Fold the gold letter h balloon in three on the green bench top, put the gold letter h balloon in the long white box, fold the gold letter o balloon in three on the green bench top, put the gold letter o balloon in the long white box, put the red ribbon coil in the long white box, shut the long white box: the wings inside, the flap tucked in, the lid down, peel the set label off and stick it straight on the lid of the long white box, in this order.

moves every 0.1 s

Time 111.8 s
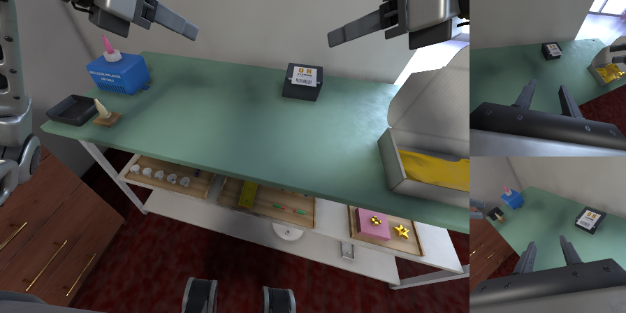C551 R541534332455558569584500555047e615549264 L480533339560557556568500427046e410562300

L499500500 B480499566
B479499569
B479499572
R500500500 B478498574
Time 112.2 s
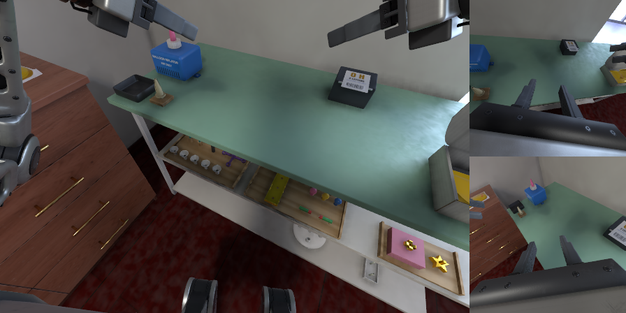C551 R541534332456558569584500555047e615549264 L479533339560557556568500427046e411562301

B476498577
B475498579
B475498581
R500500500 B476498582
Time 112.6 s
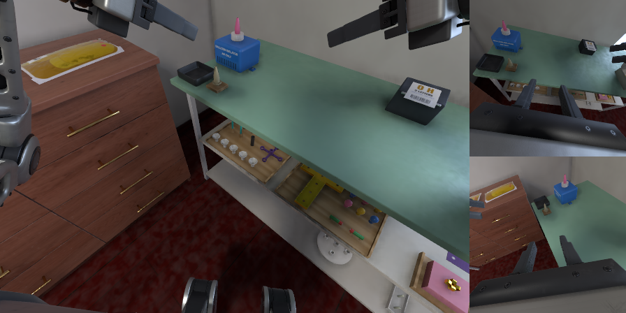C551 R541534332456558569584500555047e615549264 L479533339560557556568500427046e411562301

B475498583
B475498584
B475498584
R500500500 B475498583
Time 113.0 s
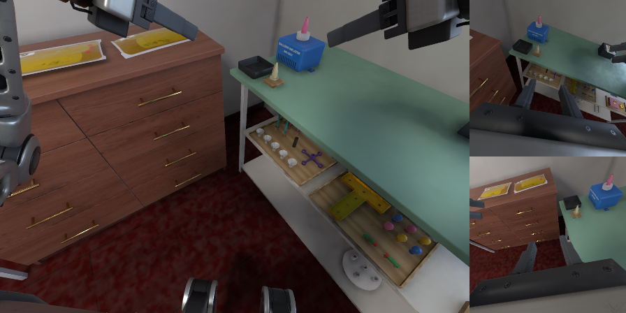C551 R541534332456558569584500555047e615549264 L479533339560557556568500427046e411562301

B475498582
B475499582
B475499581
B476498578
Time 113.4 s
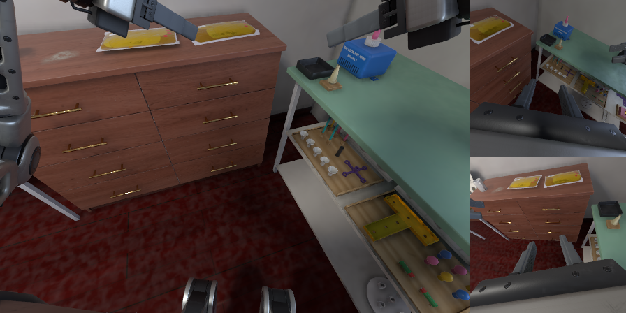C551 R541534332456558569584500555047e613549266 L479533339560557556568500427046e408562297

B477498576
B478498574
B478499571
B479499568
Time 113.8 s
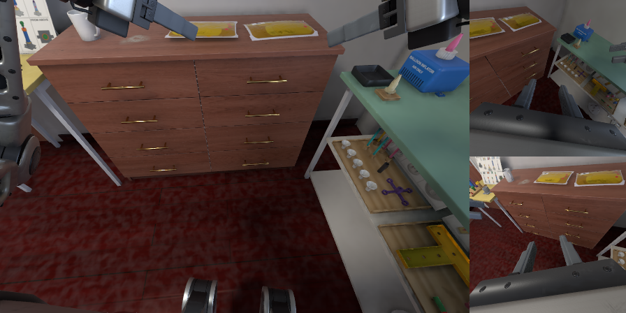C551 R541534332456558569584500555047e615549265 L479533339560557556568500427046e410562301

B481499564
B482499560
R501500500 B483499556
B484499553
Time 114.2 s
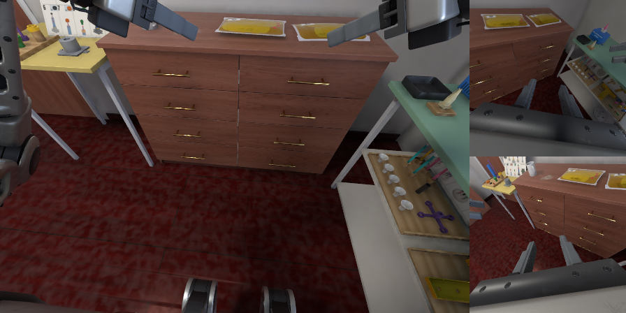C550 R541533332456558569584500555047e614549265 L479533339560557556568500427046e410562300

L501500500 B485499548
B487500543
B489500537
B490500532
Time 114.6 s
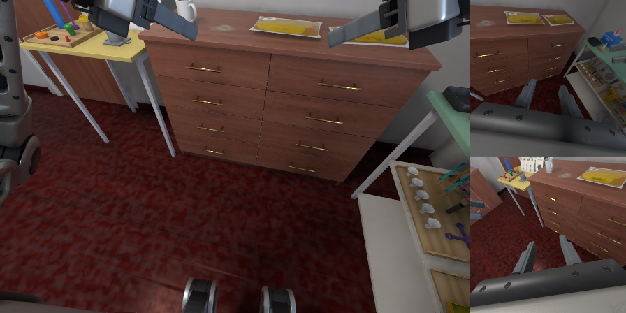C550 R541533332456558569584500555047e613549266 L479533339560557556568500427046e408562297

R501500500 B491500527
L501500500 B493500522
B495499517
R501501500 B497500511
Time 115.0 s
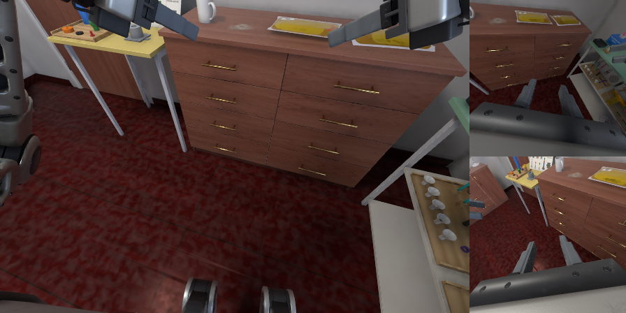C551 R541533332456558569584500555047e614549266 L480533339560557556568500427046e409562298

L501500500 B499500505
B498500501
B495500500
B489500500
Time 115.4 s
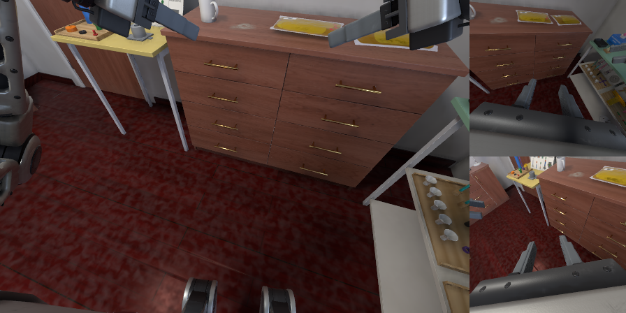C551 R541534332455558569584500555047e613549266 L480533339560557556568500427046e408562298

B484500500
R500499499 B479500499
B474500499
B469500500
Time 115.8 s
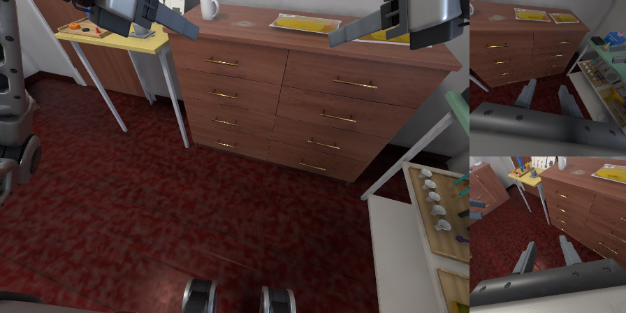C551 R541534332455558569584500555047e613549266 L480533339560557556568500427046e408562297

B465500500
B461500500
B457500499
B453500499
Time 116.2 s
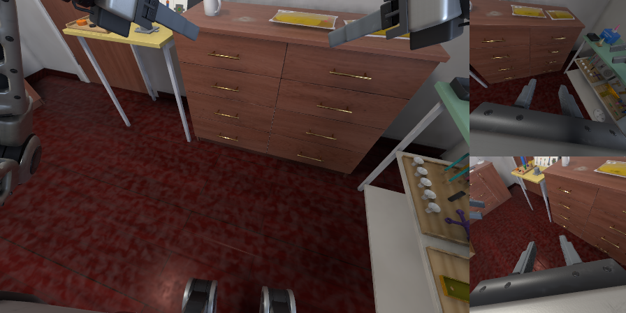C551 R541534332455558569584500555047e614549269 L480533339560557556568500427046e409562300

B449500499
B445500500
B442500500
B440500499
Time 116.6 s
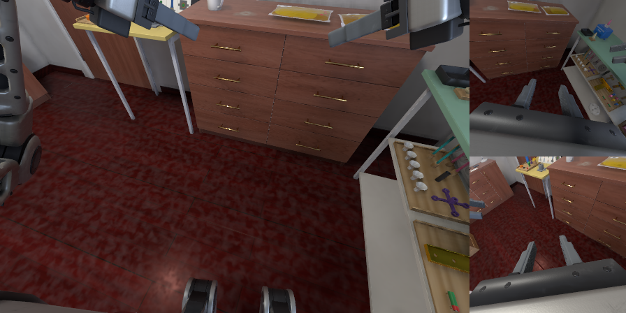C551 R541533332455557569584500555047e614549269 L480533339560557556568500427046e409562301

B437500499
B434500499
B432500499
B431500499
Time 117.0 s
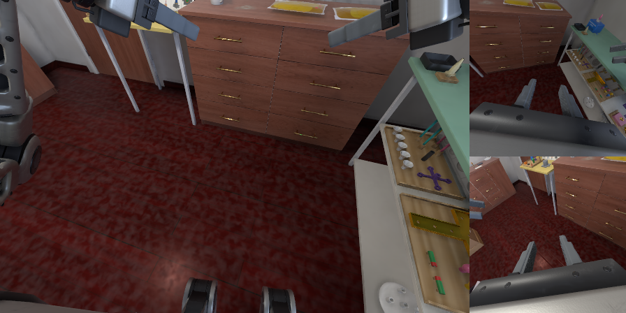C551 R541533332455557569584500555047e614549270 L480533339560557556568500427046e409562301

B429500499
B428500499
B428500499
B427500499
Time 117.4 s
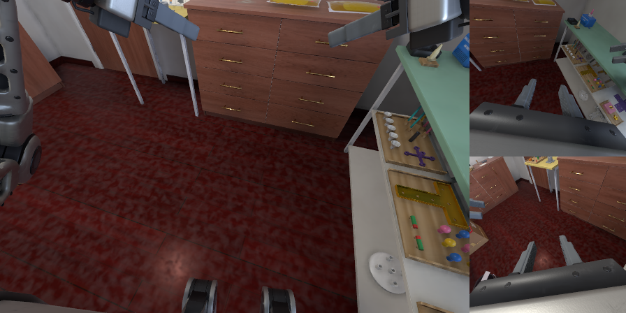C551 R541534332455557569584500555047e614549270 L480533339560557556568500427046e409562301

B427500499
B428500499
B429500499
B429500499
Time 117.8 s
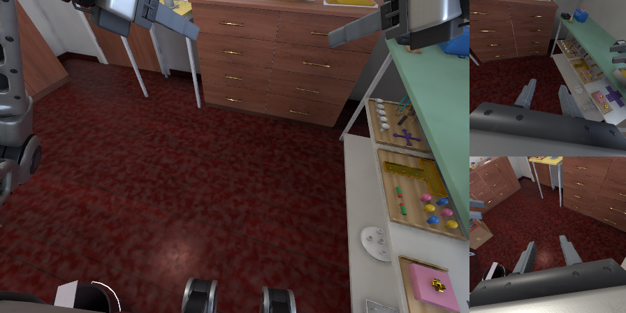C551 R541534332455557569584500555047e614549270 L480533339560557556568500427046e409562301

B430500500
B432500500
B435500499
B438500499
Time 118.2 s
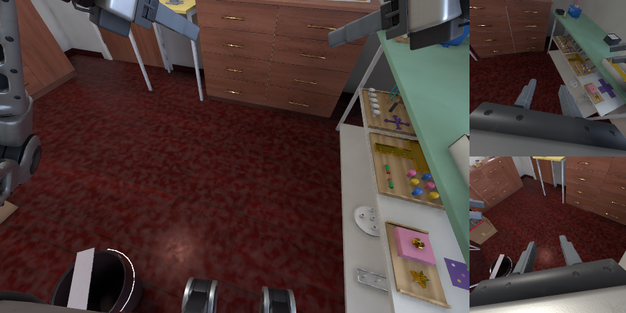C550 R541533332456557569584500555047e614549270 L480533339560557556568500427046e409562301

B440500499
B443500499
B446500499
B449500500
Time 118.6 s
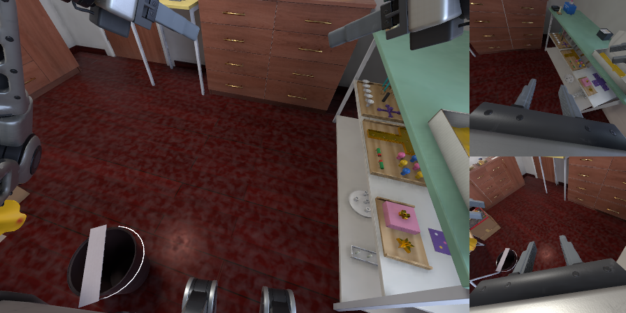C550 R541533332456557569584500555047e614549269 L480533339560557556568500427046e409562300

B453500500
B458501499
B462501499
B466500500
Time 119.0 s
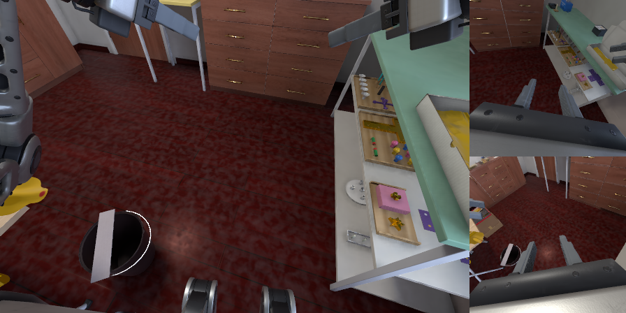C551 R541533332456557569584500555047e614549268 L480533339560557556568500427046e409562299

B470499500
B475500499
B480500499
B485500500
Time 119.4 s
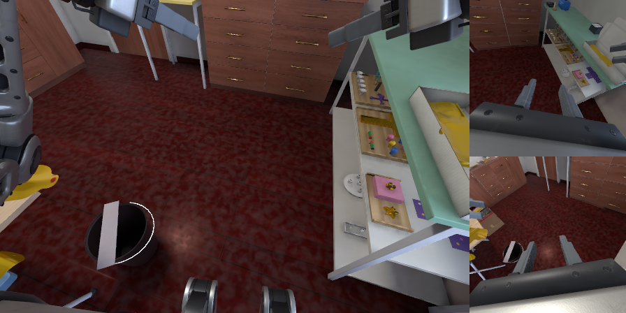C550 R541533332456557569584500555047e614549267 L480533339560557556568500427046e409562298

B490500500
hold
B501500497
B506500488
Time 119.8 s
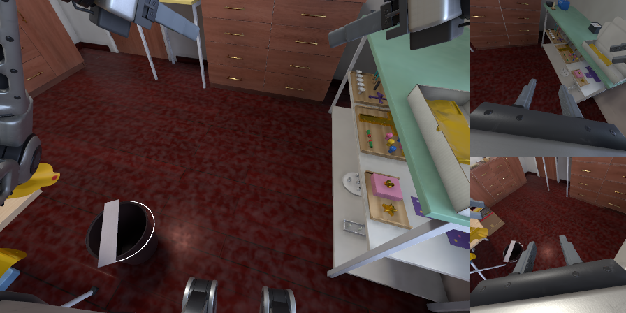C550 R541533332456557569584500555047e613549266 L480533339560557556568500427046e408562297

B511500475
R501500500 B517499463
L501501501 B522499452
R502501501 B526499443
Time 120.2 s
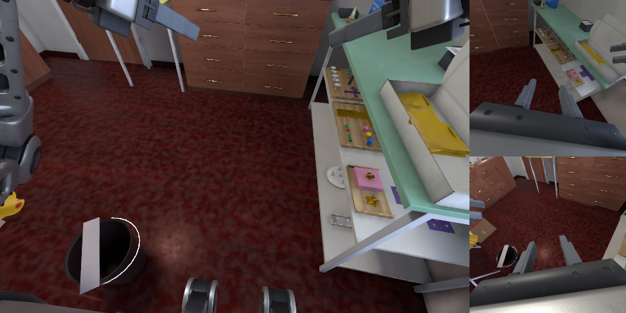C551 R542533331456557569584500555047e612549267 L480533339560557556568500427046e407562294

L501500500 B529498436
R501500500500501500500 L501500500 B532498430
B533498427
B534498426
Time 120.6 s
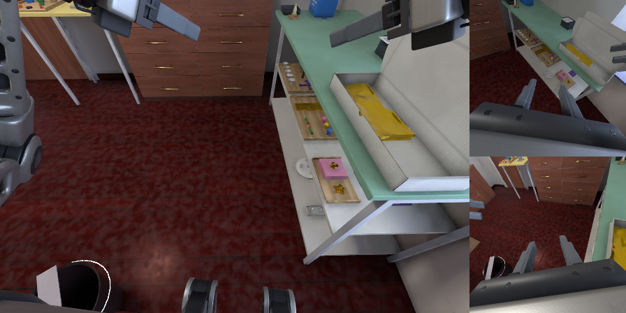C551 R542533331456557569584500554047e612549267 L480534339560557556568500427046e406562293

L500499500500501500500 B533497427
L501500500 B532497429
B530498434
B527499441
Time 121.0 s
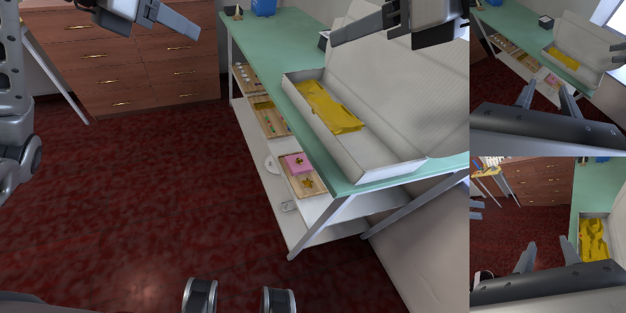C551 R542534331456557569584500554047e612549267 L480534339561557555567500426046e407562294

B522499450
L499499499 B518499461
R499500499 L499499499500499500500 B513500472
B507500484
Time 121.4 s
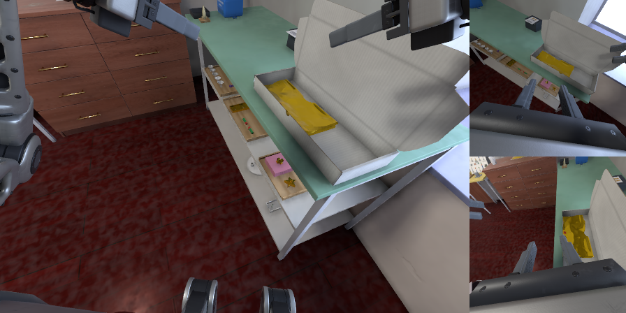C551 R542534331456557569584500554047e613549266 L480534339560557556568500427046e408562296

R498499500500499500500 L498500499
hold
hold
hold
hold
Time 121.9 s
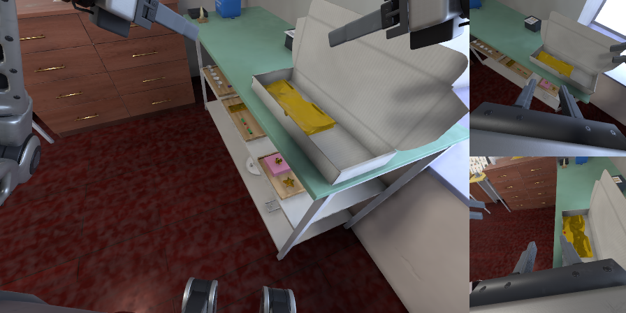C551 R541533332455557569584500555047e613549266 L480533339560557556568500427046e408562297

B503500500
B513500500
B525500500
B531500499
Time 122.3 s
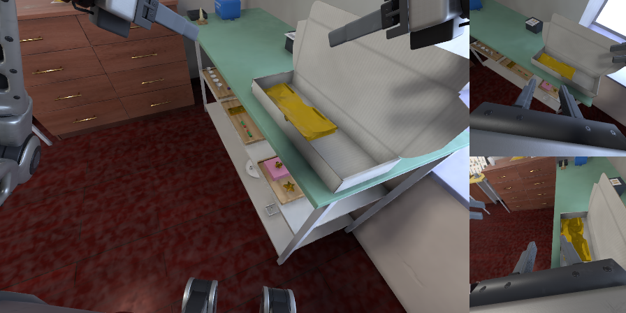C550 R541533332456557569584500555047e614549266 L480533339560557556568500427046e408562298

B524500499
hold
hold
hold
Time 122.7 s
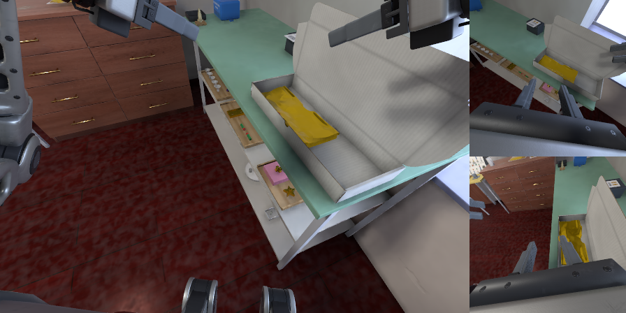C550 R541533332455557569584500555047e614549266 L480533339560557556568500427046e408562298

hold
hold
hold
R523498506500505500500
R547496512500510500500
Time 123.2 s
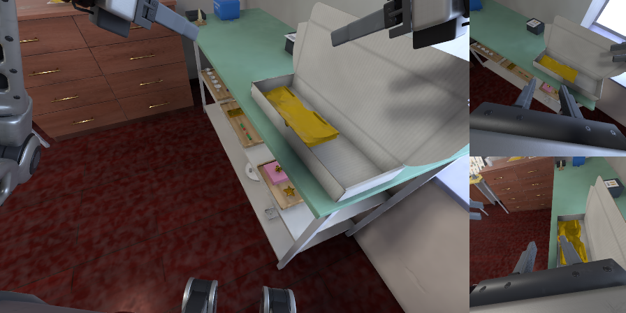C551 R542533332456557569584500554047e615548264 L480534339560557556568500427046e408562297

R555495513501512501500
R554495513501513501500
R554495513500513500500
R554496512500512500500
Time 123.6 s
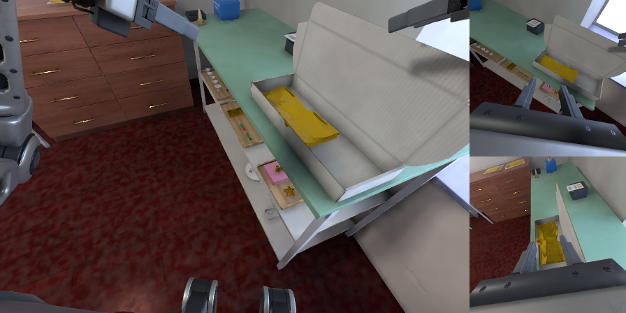C551 R567531338469557577593500537047e621546253 L480533339560557556568500427046e408562297

R554498511500513500500
R554501511500514500500
R554504510499514500500
R555506508498514500500
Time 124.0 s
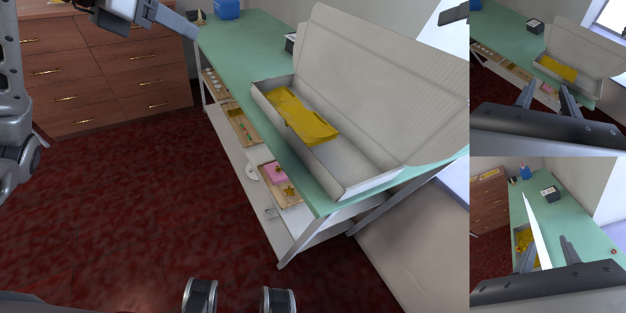C551 R594531343487557581599501515047e624545246 L480534339560557556568500427046e408562297

R555508507498515500500
R555510507498515499500
R554511506497515499500
R554510506497515500500
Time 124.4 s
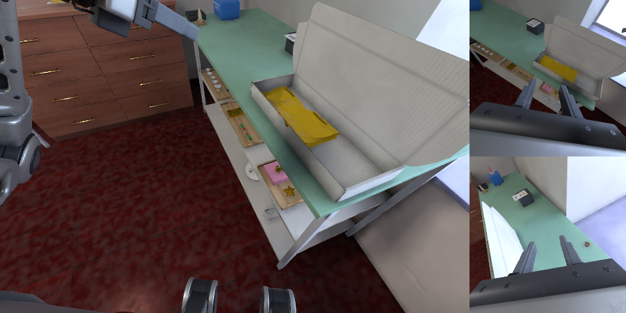C551 R619535345505560580600501493047e625544243 L480534339560557556568500427046e408562297

R554511506498515500500
R551513506498514500500
R545518507498512500500
R537524507498510500500
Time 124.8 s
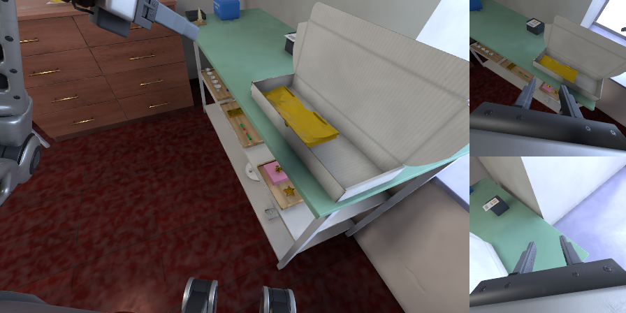C551 R641541348521563575596501472047e624544245 L480533339560557556568500427046e408562297

R528532508499508499500
R521538509499506499500
R513544509
R507549510500501500500
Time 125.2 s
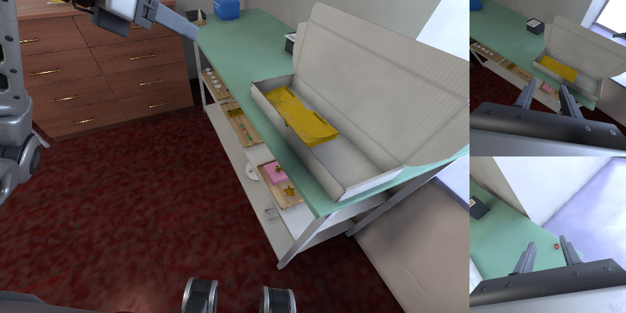C551 R651558351528564571593500464047e623548246 L480534339560557556568500427046e408562297

R504552510
R504552510
R504551510
R503548509
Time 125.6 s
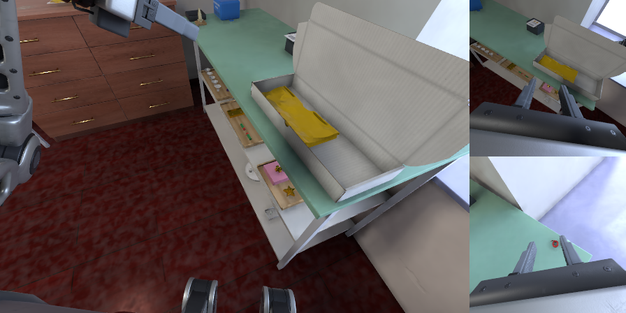C551 R653581356528565571593500464047e621556247 L480533339560557556568500427046e408562297

R501529506
R500509502
hold
hold
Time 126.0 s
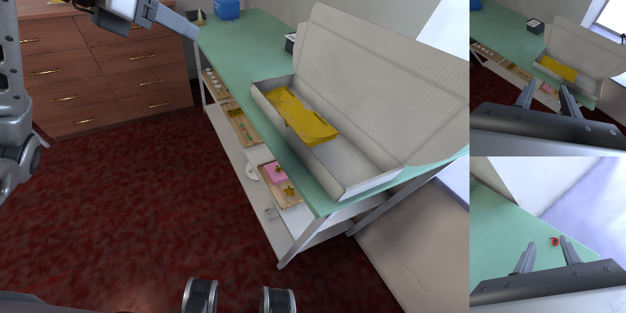C551 R654589357528564571593500464047e619558249 L480533339560557556568500427046e408562297

R508515507
R514528514
R513530515
R509523511
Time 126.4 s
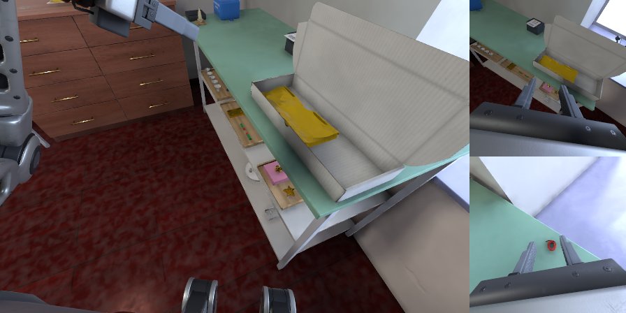C551 R658598362527565571593500464047e615561256 L480534339560557556568500427046e408562297

R505517507
R503513504
R501507502
hold
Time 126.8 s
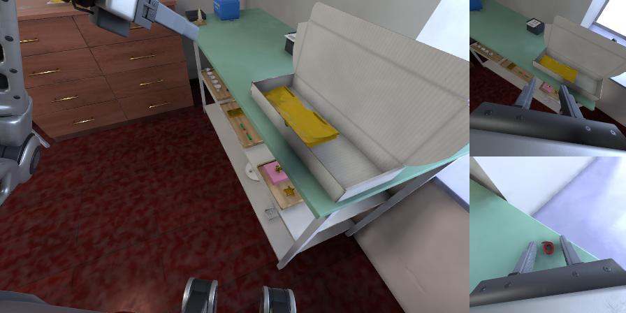C551 R660604364528564571593500464047e612562261 L480533339560557556568500427046e408562297

hold
R500501500500501500496
hold
hold
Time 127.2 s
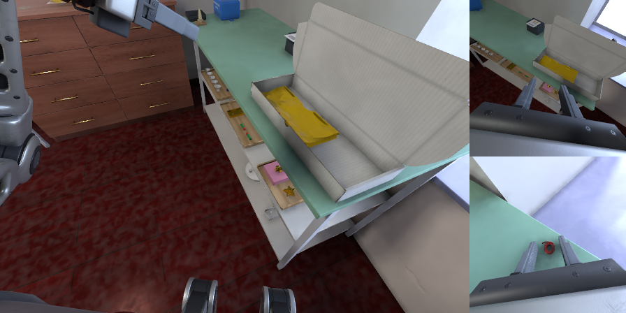C550 R659604364528564571593500463043e612562261 L480533339560557556568500427046e408562297

R501501500500500500496
hold
hold
hold
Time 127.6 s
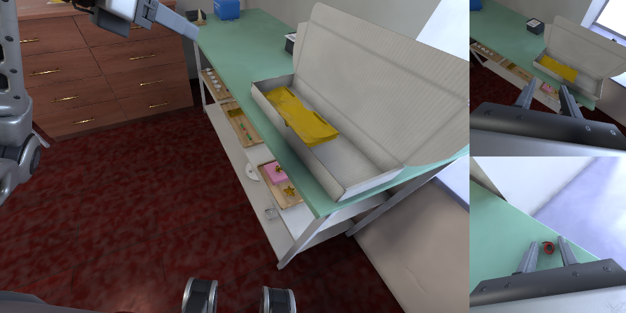C551 R660604364528564571593500463039e612562261 L480534339560557556568500427046e408562297

R500500500500500500496
hold
R500500500500500500496
hold
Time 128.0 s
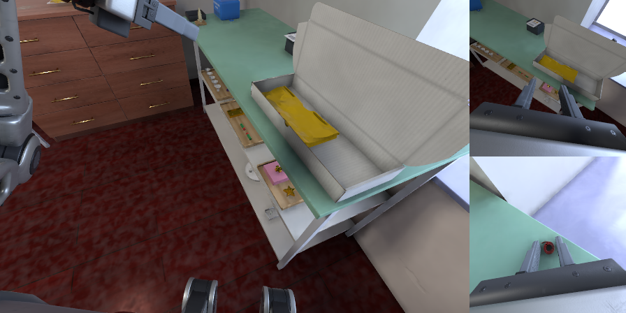C551 R660604364528564571593500463031e612562260 L480534339560557556568500427046e408562297

R500500500500500500497
hold
R500500500500500500496
hold
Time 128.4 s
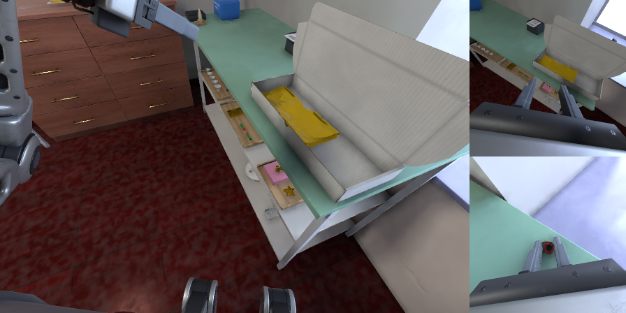C551 R660604364528564571593500463024e612562260 L480533339560557556568500427046e408562297

R500500501500500500496
hold
R500501500500500500496
hold
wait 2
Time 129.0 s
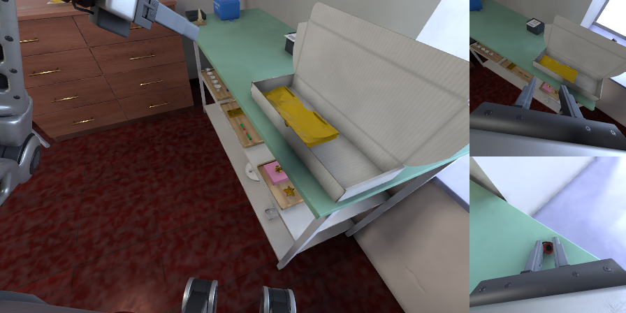C551 R660604364528564571593500463020e612562260 L480533339560557556568500427046e408562297

R498482495
R496464490
R496455487500500500506
R495454487
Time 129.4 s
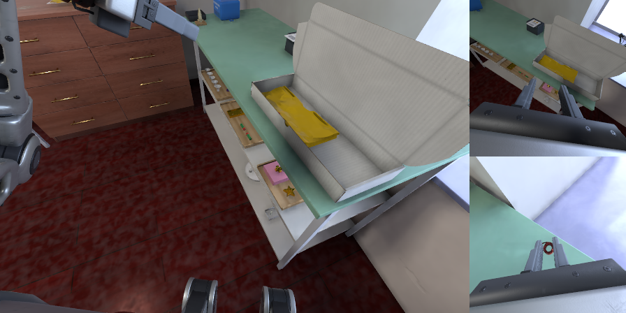C550 R658591360528564571593500463020e617559254 L480533339560557556568500427046e408562297

R495452487
R495450487
R494449486
R494450486500499500500
